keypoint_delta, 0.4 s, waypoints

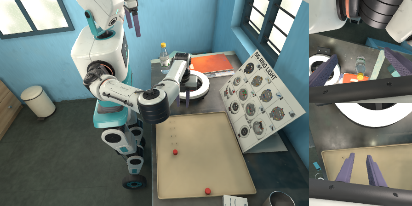R 66 682 645, 1 100 0, 98 -1 -21, 33. L -169 446 1037, 0 100 0, -41 0 91, 128. Base. Camera 789, -8 71 70, 99 11 0

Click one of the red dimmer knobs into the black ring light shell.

R463529364493499499507499496 L500500500500500500500501500 B500500500
